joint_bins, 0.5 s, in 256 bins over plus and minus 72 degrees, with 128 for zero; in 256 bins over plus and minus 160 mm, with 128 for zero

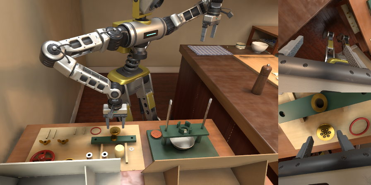R joints 64 93 -108 133 -123 58 -90, 218 -347 47, 0 0 -100, -65 -76 0, 64. L joints 137 63 -103 119 -57 105 -122, 318 256 411, 0 0 -100, 0 -100 0, 110. Torso joints 430. Base. Camera 775 -802 703, -57 63 -54, 72 69 5

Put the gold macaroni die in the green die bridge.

126 127 127 127 126 125 128 147 128 128 128 128 128 128 128 255 128 128 128 128
